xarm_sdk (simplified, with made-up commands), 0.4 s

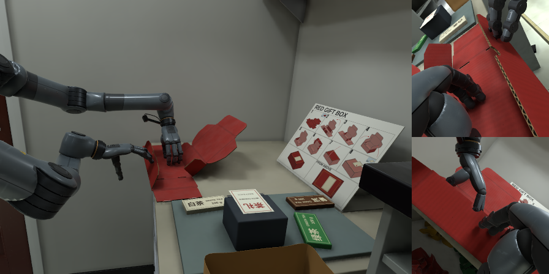R 474 231 890, 49 10 -86, 85 16 50, 96, tips 17 -13 122, 29 106 123, 6 109 125, -18 107 121. L 615 330 879, 0 -1 -100, -14 99 -1, 60, tips 16 -9 123, 27 -86 125, 6 -86 124, -16 -87 121. Base. Camera 436 -698 1275, 30 91 -27, 95 -30 5
right.set_servo_cartesian([474.1, 230.9, 890.0, 149.7, -0.4, 101.1])
right.set_gripper_position(850)
right.move_thumb(16.9, -12.8, 121.9)
right.move_index(29.1, 106.4, 123.3)
right.move_middle(5.6, 109.0, 124.7)
right.move_ring(-18.0, 107.5, 120.8)
left.set_servo_cartesian([614.6, 329.7, 878.6, -179.7, 0.0, -172.0])
left.set_gripper_position(535)
left.move_thumb(16.1, -8.9, 123.3)
left.move_index(27.1, -85.8, 125.1)
left.move_middle(5.6, -85.8, 124.2)
left.move_ring(-16.2, -87.2, 121.1)
base.move(0.0, 0.0, 0.0)

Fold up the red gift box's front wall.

right.set_servo_cartesian([432.3, 212.3, 871.2, 139.3, -1.0, 106.1])
right.move_thumb(16.8, -12.7, 121.9)
right.move_index(28.8, 106.5, 123.3)
right.move_middle(5.6, 107.4, 124.7)
right.move_ring(-17.5, 107.6, 120.9)
left.set_servo_cartesian([613.0, 332.2, 864.4, -180.3, -0.5, -172.0])
left.set_gripper_position(546)
left.move_thumb(17.1, -7.7, 123.5)
left.move_index(27.1, -85.7, 125.3)
left.move_middle(5.6, -85.9, 124.8)
left.move_ring(-16.6, -87.0, 121.1)
